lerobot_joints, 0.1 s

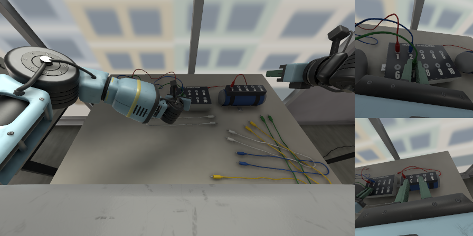R joints 147 76 -117 124 -127 50 59, 563 -350 1055, 82 8 -57, 9 -100 0, 25. L joints 121 7 -126 93 17 -57 -64, 632 -25 875, 85 -23 -47, -26 -97 0, 12. Torso joints 408. Base. Head 0 54. Camera 183 0 1304, 59 0 -81, 0 -100 0
{"right_j1.pos": 146.7, "right_j2.pos": 75.9, "right_j3.pos": -117.4, "right_j4.pos": 124.2, "right_j5.pos": -127.2, "right_j6.pos": 50.3, "right_j7.pos": 58.8, "right_grip.pos": 23, "left_j1.pos": 120.9, "left_j2.pos": 7.1, "left_j3.pos": -125.8, "left_j4.pos": 92.8, "left_j5.pos": 16.6, "left_j6.pos": -57.1, "left_j7.pos": -63.8, "left_grip.pos": 11, "t1.pos": 408.3, "forward.pos": 0.0, "left.pos": 0.0, "turn_left.pos": 0.0, "pan.pos": -0.1, "tilt.pos": 54.1}

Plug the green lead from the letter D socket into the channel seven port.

{"right_j1.pos": 146.7, "right_j2.pos": 75.7, "right_j3.pos": -117.3, "right_j4.pos": 123.8, "right_j5.pos": -127.0, "right_j6.pos": 50.1, "right_j7.pos": 58.6, "right_grip.pos": 23, "left_j1.pos": 120.1, "left_j2.pos": 6.6, "left_j3.pos": -126.3, "left_j4.pos": 91.3, "left_j5.pos": 17.8, "left_j6.pos": -55.4, "left_j7.pos": -64.4, "left_grip.pos": 0, "t1.pos": 407.4, "forward.pos": 0.0, "left.pos": -0.1, "turn_left.pos": 0.0, "pan.pos": 0.0, "tilt.pos": 54.1}
